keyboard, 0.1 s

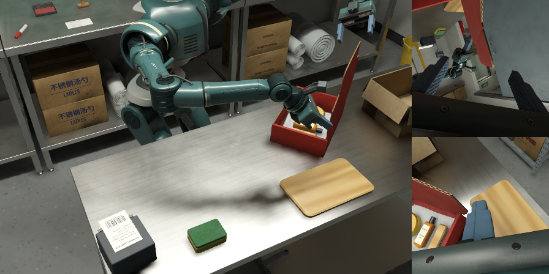R 354 785 967, 76 65 6, 7 0 -100, 0. L 496 671 1298, -24 35 -90, 78 -49 -40, 90. Base. Camera 994, 0 65 76, 100 0 0

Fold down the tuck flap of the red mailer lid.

L> f1 s3
